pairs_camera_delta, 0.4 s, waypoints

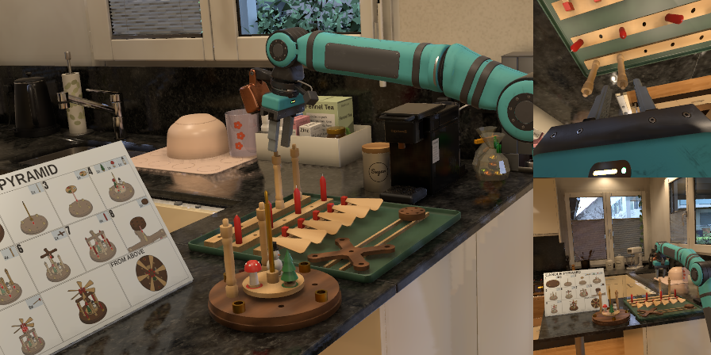R 29 -77 1838, -10 93 37, -59 24 -77, 40. Camera 1469, -8 -97 -25

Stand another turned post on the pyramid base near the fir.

position x=-6 y=+30 z=+13 rotation rx=+0.0 ry=-0.2 rz=-0.6
